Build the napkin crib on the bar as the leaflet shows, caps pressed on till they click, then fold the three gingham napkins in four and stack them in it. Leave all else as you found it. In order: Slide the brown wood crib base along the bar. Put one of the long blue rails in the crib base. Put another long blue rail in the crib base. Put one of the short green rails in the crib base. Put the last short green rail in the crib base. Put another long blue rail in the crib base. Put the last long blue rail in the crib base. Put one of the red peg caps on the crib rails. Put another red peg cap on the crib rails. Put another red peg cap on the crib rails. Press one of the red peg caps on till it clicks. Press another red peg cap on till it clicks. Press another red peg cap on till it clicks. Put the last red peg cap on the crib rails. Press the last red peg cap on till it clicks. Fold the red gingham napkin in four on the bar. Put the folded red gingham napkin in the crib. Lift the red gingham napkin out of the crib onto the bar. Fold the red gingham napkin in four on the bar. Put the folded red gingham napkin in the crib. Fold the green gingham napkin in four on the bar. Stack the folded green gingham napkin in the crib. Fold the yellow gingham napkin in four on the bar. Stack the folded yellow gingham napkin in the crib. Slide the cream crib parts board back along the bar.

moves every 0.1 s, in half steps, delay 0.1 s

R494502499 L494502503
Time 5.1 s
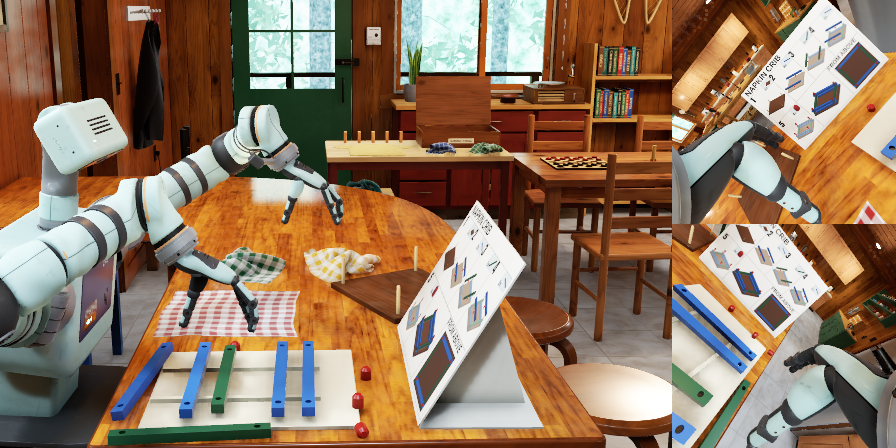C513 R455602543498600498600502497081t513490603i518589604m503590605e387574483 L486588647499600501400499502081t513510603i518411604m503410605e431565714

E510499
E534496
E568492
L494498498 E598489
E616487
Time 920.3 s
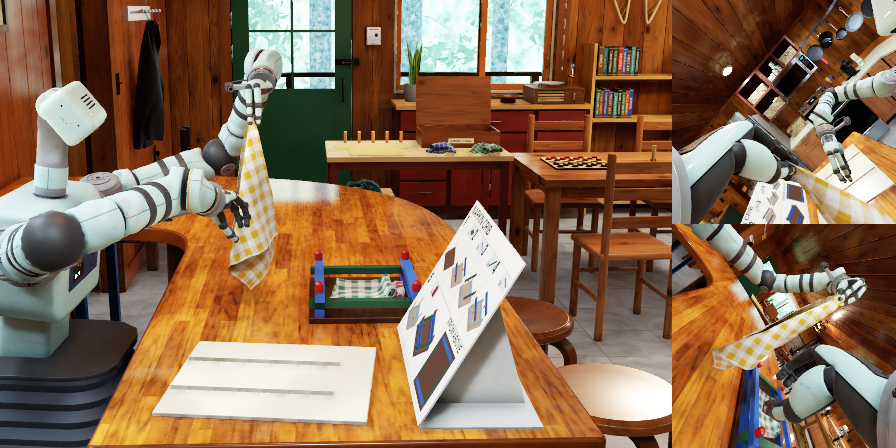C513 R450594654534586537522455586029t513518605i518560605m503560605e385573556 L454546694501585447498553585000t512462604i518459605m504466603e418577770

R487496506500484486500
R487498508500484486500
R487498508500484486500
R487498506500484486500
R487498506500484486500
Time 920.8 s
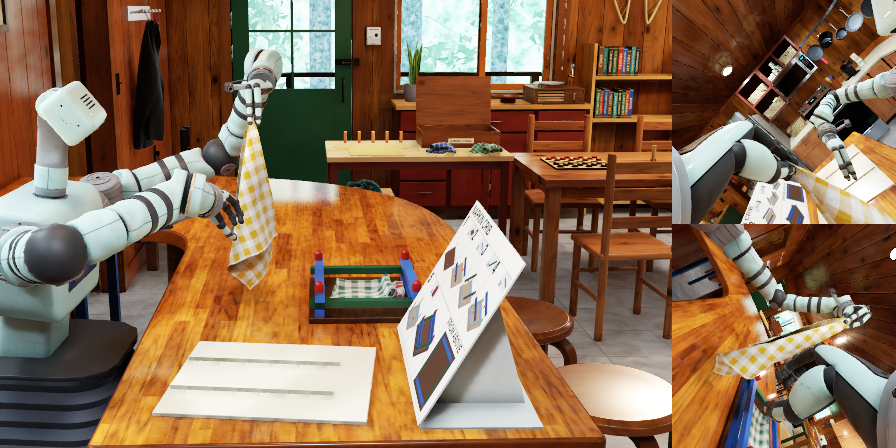C513 R448593655540582542502453588030t513518605i518560605m503560605e386577555 L454546694501585447498553585000t512462604i518459605m504466603e418577770

R487496506500484486500
R489496507500484486500
R489498507500484486500
R487498506500484486500
R487496506500484486500
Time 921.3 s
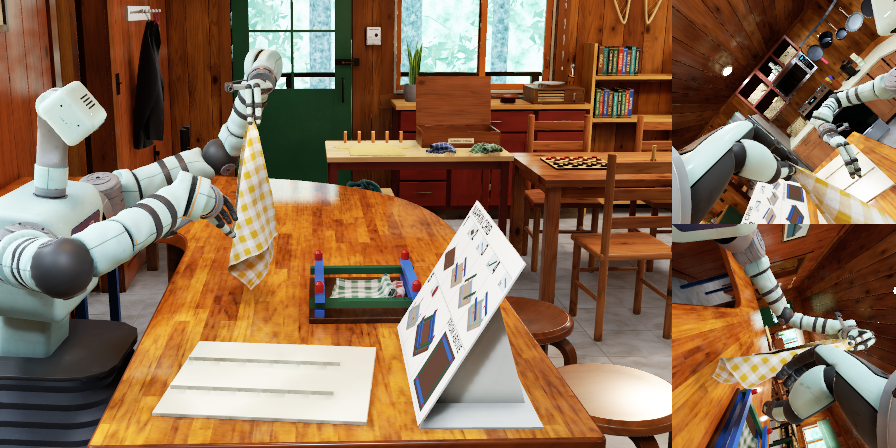C513 R445593657543576548482455587030t513518605i518560605m503560605e388582555 L454546694501585447498553585000t512462604i518459605m504466603e418577770

R487496506500484486500e544536522
R489496507500484486500e540532519
R489496505502486486500
R491498505502490488500
R492498503501492492500
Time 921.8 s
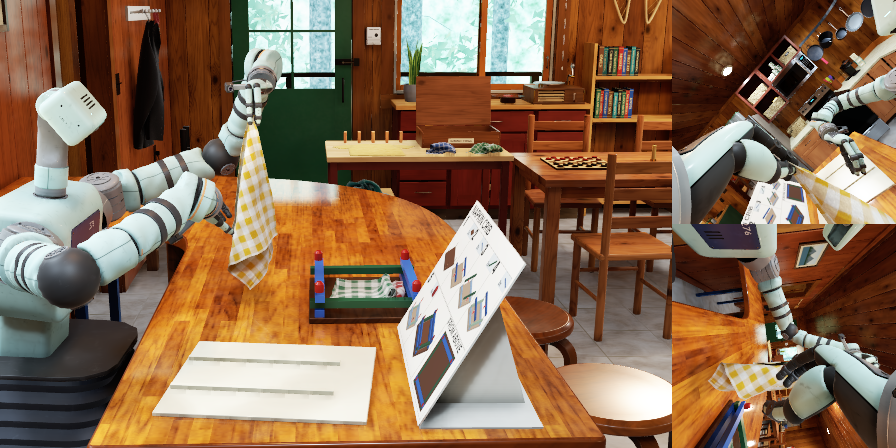C513 R443592658545570555464458583030t513518605i518560605m503560605e390586555 L454546694501585447498553585000t512462604i518459605m504466603e418577770

R494498503499494496500
hold
R496498501500500498500
hold
hold
hold
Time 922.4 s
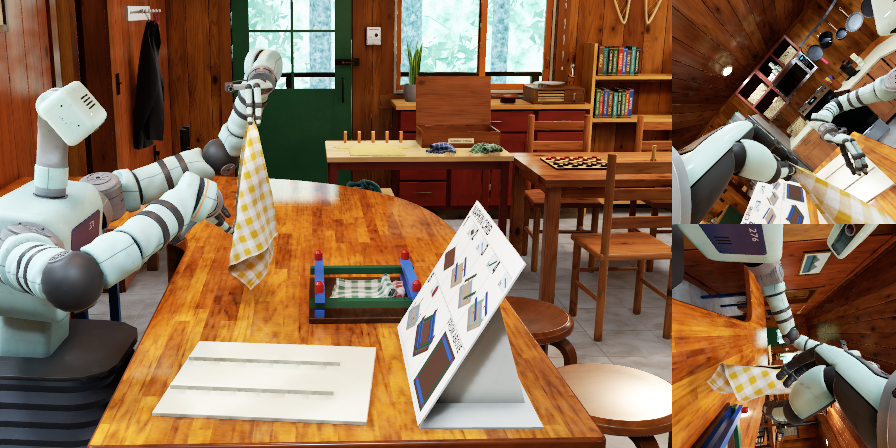C513 R443592659545569556460460582030t513518605i518560605m503560605e391588556 L454546694501585447498553585000t512462604i518459605m504466603e418577770

hold
R494496501
hold
R496498501
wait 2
R493498505501496496500
R493500509501492492500
R490502513501488490500
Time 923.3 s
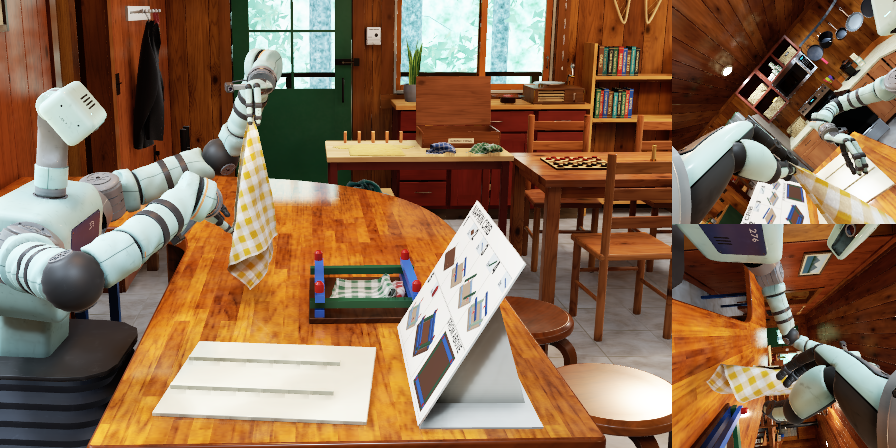C513 R443592659545569557458460582030t513518605i518560605m503560605e392588556 L454546694501585447498553585000t512462604i518459605m504466603e418577770

R490502515500486488500e550546533
R490502517500484486500e554554537
R490502517500484484500
R490502517500484484500
R490502517500484486500 L494498501
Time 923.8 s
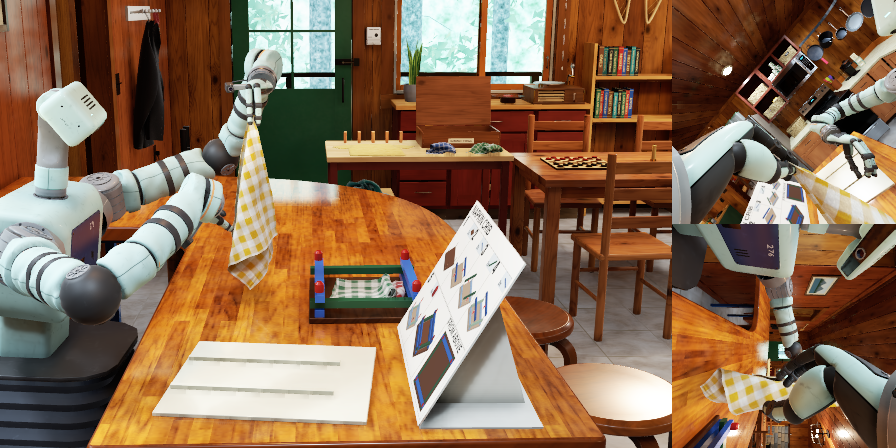C513 R441593663545563563443466575030t513518605i518560605m503560605e397595559 L454546694501585447498553585000t512462604i518459605m504466603e418577770

R488500517500484486500
R490500517500484486500
R492502513500486486500
R491502511502488488500
R491500509501492492500
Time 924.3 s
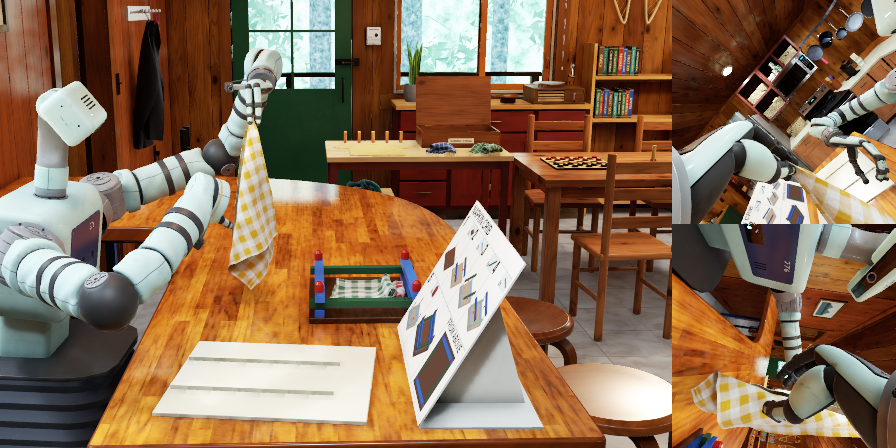C513 R440593668543558569428475565030t513518605i518560605m503560605e402599564 L454546694501585447498553585000t512462604i518459605m504466603e418577769

R493500505501496496500
R496500503500498498500
hold
R496498501
hold
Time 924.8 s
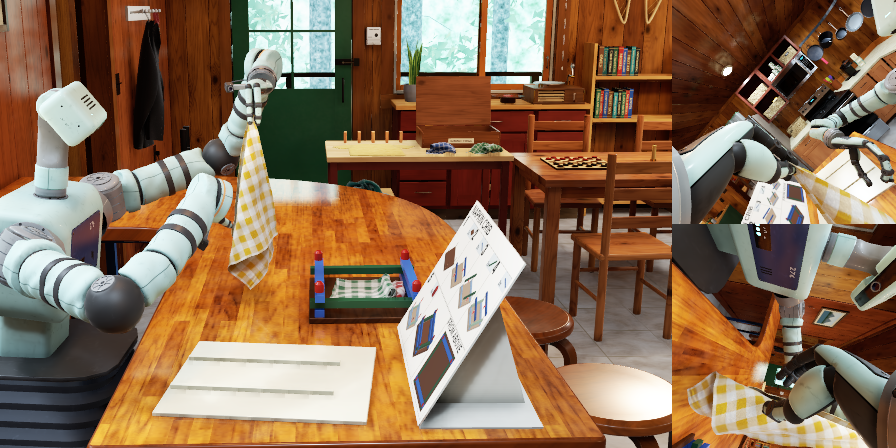C513 R439593669542556572424478561030t513518605i518560605m503560605e404600565 L454546694501585447498553585000t512462604i518459605m504466603e418577770

hold
R496500503500498498500
R493500507501494494500
R493500509499492492500
R493502511499492492500
R490502515499490490500
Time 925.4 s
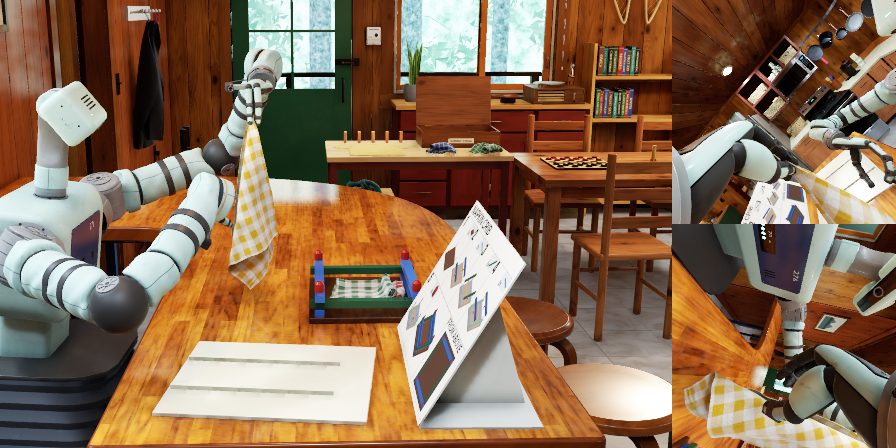C513 R439593671540554573420481558030t513518605i518560605m503560605e405601567 L454546694501585447498553585000t512462604i518459605m504466603e418577770

R490502515499490490500
R490500513501490490500
R490500513501490490500
R490502513499490492500
R492502513499490492500
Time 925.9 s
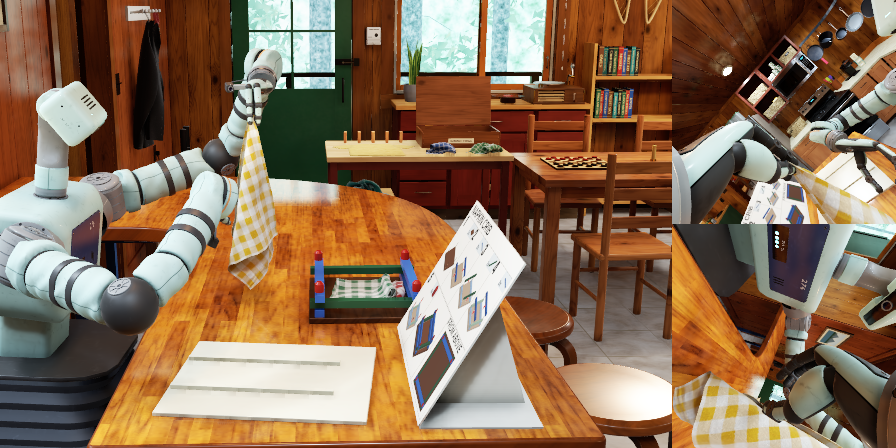C513 R437594674538551578414489549030t513518605i518560605m503560605e408602571 L454546694501585447498553585000t512462604i518459605m504466603e418577770

R492502515499490490500
R490502515499490490500
R492502515501490490500
R494504517501490490500
R497508524499492494500
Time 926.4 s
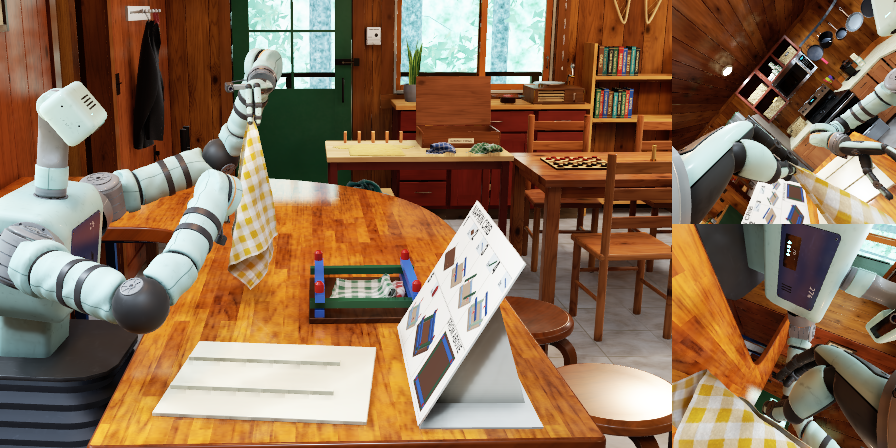C513 R436595678534548581408497540030t513518605i518560605m503560605e412604575 L454546694501585447498553585000t512462604i518459605m504466603e418577770

R502514531499494496500
R504516531
R505514525e518512536
R502510518
R498506512
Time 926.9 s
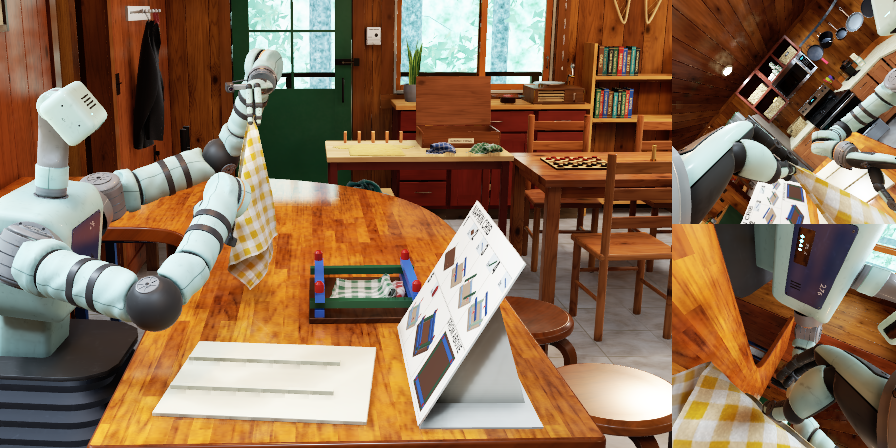C513 R438598685532547582407500536030t513518605i518560605m503560605e416605582 L454546694501585447498553585000t512462604i518459605m504466603e418576770

hold
R498500502
hold
hold
hold
R498500500
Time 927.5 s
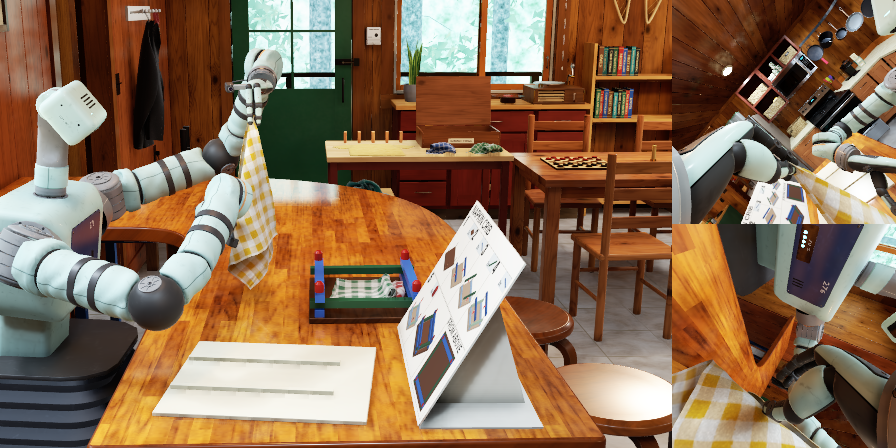C513 R438599687532547582407500536030t513518605i518560605m503560605e416605583 L454546694501585447498553585000t512462604i518459605m504466603e418576770

R500502500
R502504500
R504504501
R504504501
R504504501
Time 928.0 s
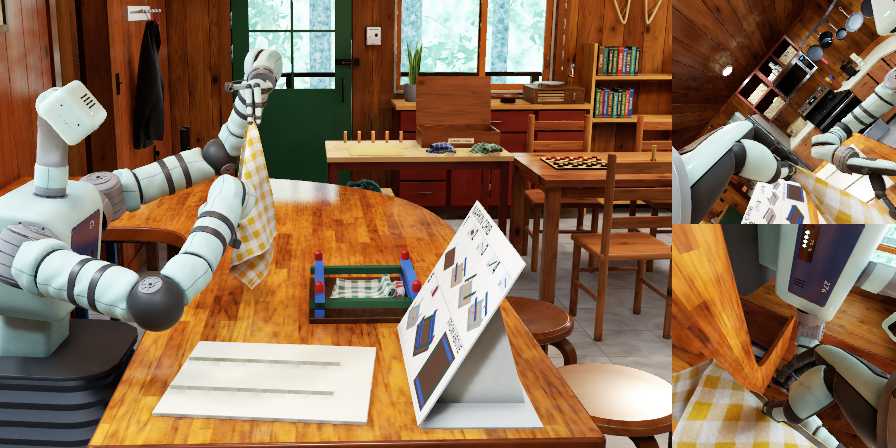C513 R440600686532547582407500536030t513518605i518560605m503560605e416606583 L454546694501585447498553585000t512462604i518459605m504466603e418576770

R504502502
R500502502
hold
R496500499
hold
hold
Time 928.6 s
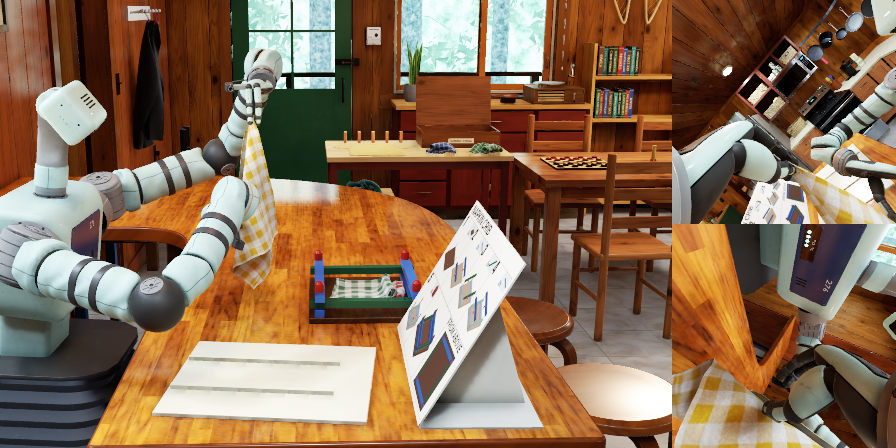C513 R441600687532547582407500536030t513518605i518560605m503560605e417606584 L454546694501585447498553585000t512462604i518459605m504466603e418576770

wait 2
R496500503
R497500508
R497502512
R498502514
R498502514
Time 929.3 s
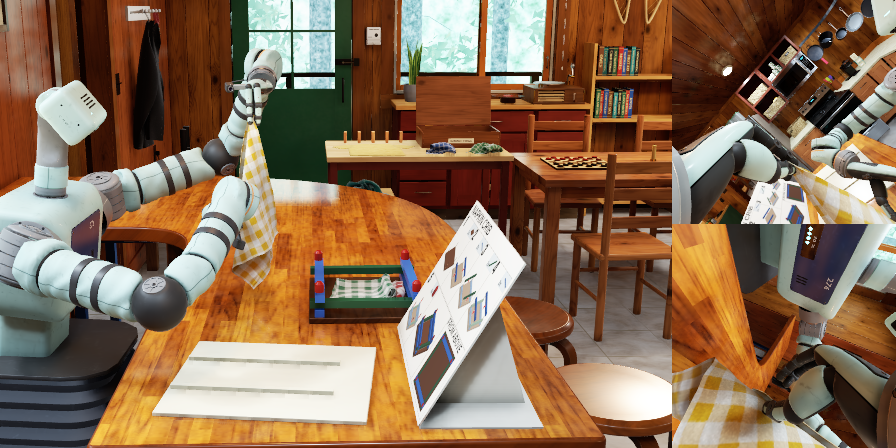C513 R441600688532547582407500536030t513518605i518560605m503560605e417606585 L454546694501585447498553585000t512462604i518459605m504466603e418576770

R498502512
R498502512
R496502514
R497502510
R497500506
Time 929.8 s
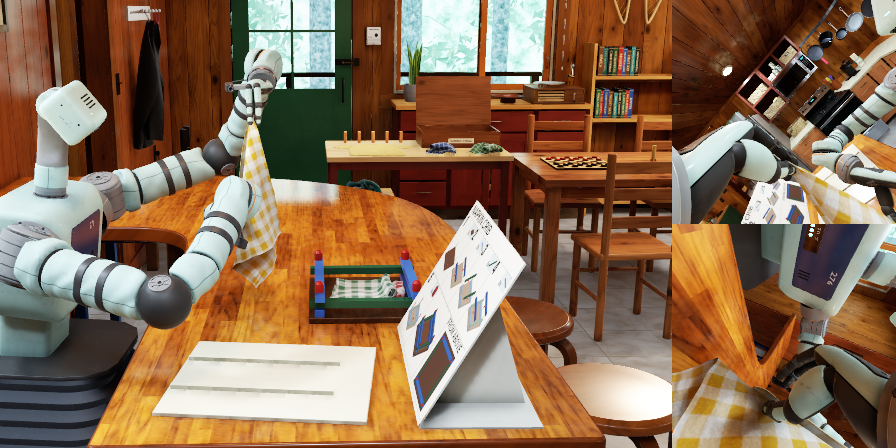C513 R442601692532547582407500536030t513518605i518560605m503560605e419607588 L454546694501585447498553585000t512462604i518459605m504466603e418576770

R496500503
hold
hold
hold
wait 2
R496502499
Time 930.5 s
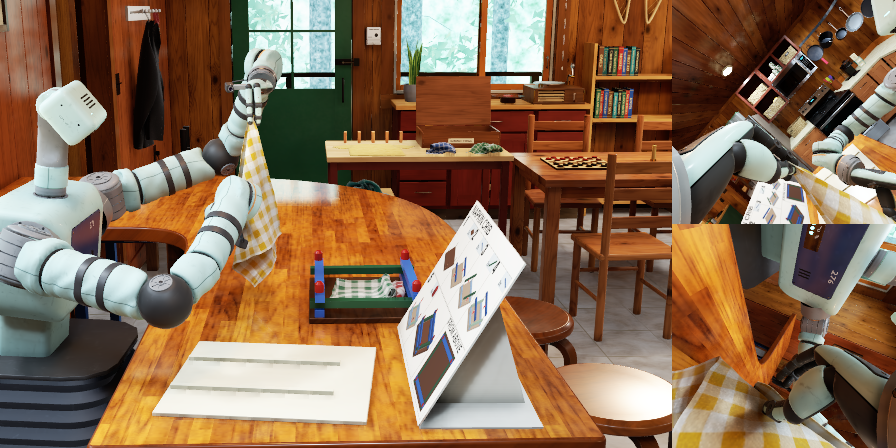C513 R442601692532547582407500536030t513518605i518560605m503560605e419607589 L454546694501585447498553585000t512462604i518459605m504466603e418576770

hold
hold
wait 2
R498502504t500506500i500495500m500495500
R499504506
R499502504i500495500m500495500
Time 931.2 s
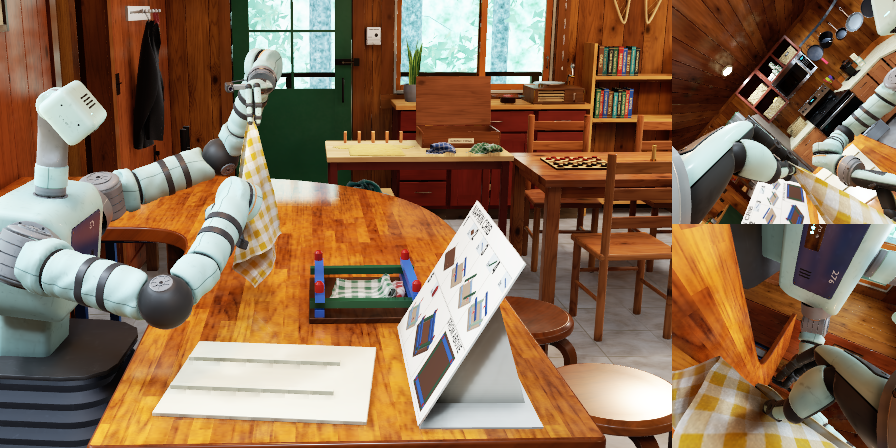C513 R442602693532547582407500536025t513520605i518558605m503558605e419607589 L454546694501585447498553585000t512462604i518459605m504466603e418576770

Rt500505500i500494500m500495500
Rt500504500i500495500m500495500
Rt500505500i500494500m500495500
Rt500505500i500494500m500495500
Rt500505500i500494500m500495500
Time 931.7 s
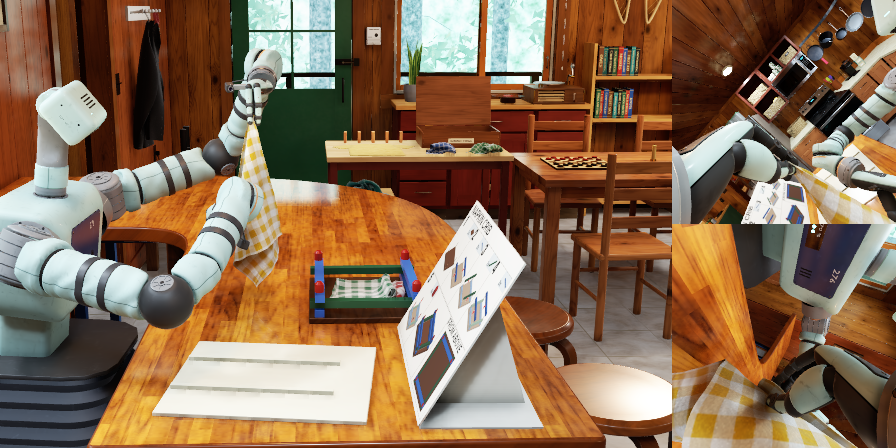C513 R443602693532547582407500536010t513527605i518550606m503551605e419607589 L454546694501585447498553585000t512462604i518459605m504466603e418576770

Rt500505500i500494500m500495500
Rt500505500i500494500m500495500
Rt500505500i500494499m500495500
Rt500506500i500493498m500495500
Rt500507499m500494500
